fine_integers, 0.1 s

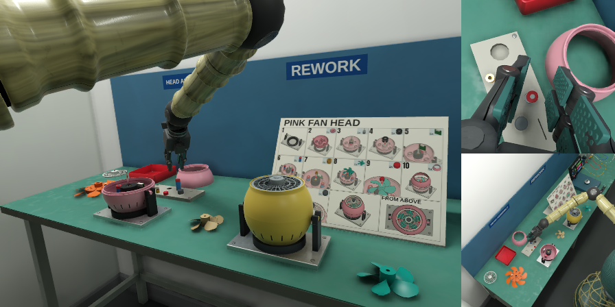R 864 141 117, 32 49 -81, 83 -56 -1, 30. Base. Camera 84 -605 366, 82 53 -21, 53 -85 -7
86380,14050,11720,-24183,-12808,-7800,3033,0,0,0

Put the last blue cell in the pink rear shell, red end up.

86408,13985,11302,-24187,-12815,-7817,3033,3,0,1
